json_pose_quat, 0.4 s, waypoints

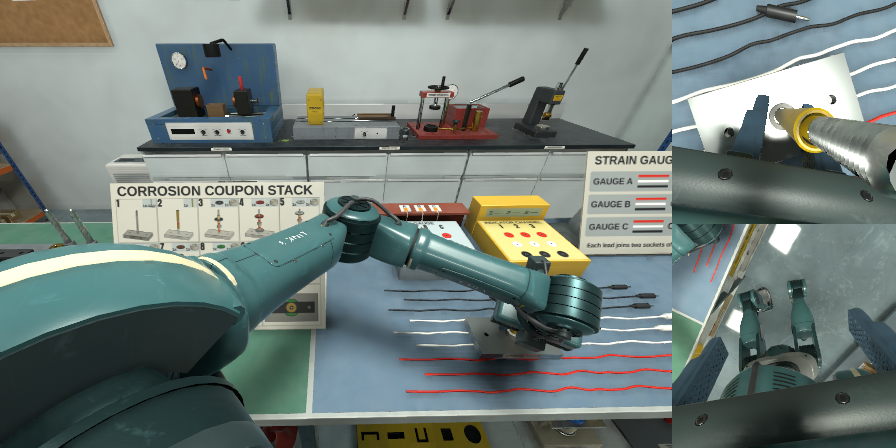R 335 -110 449, 0 0 -100, 0 -100 0, 110. L 563 35 38, 48 13 -87, 24 -97 -1, 28. Base. Head 44 34. Camera 93 61 499, 60 57 -56, 69 -72 0
{"right": {"position": [0.335, -0.110, 0.449], "rotation": [0.000, -1.000, 0.000, 0.000], "gripper": 0.110}, "left": {"position": [0.563, 0.035, 0.038], "rotation": [0.037, -0.959, -0.118, -0.254], "gripper": 0.028}, "base": [0.000, 0.000, 0.000], "head": [0.766, 0.595]}

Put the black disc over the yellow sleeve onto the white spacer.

{"left": {"position": [0.563, 0.035, 0.041], "rotation": [0.036, -0.960, -0.117, -0.254], "gripper": 0.036}}
